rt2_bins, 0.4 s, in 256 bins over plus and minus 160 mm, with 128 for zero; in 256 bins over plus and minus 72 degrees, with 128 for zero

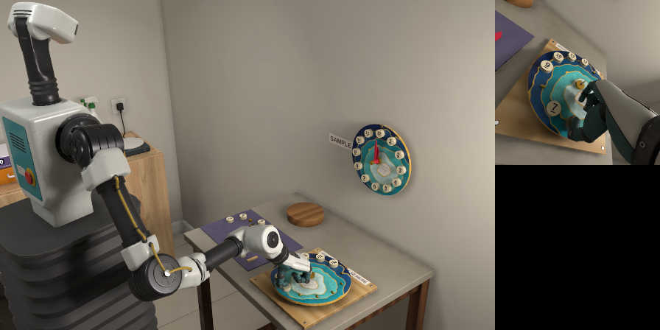R 397 -455 842, -1 0 -100, 93 -37 -1, 21, tips 15 22 105, 17 73 108, 7 43 74, -10 40 66, -22 39 59. Base. Camera -481 -1152 1729, 65 64 -41, 69 -72 -4

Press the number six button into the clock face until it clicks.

0 129 127 143 128 128 128 195 129 128 129 128 128 128 128 128 128 128 128 128 128 128 128 128 128 128
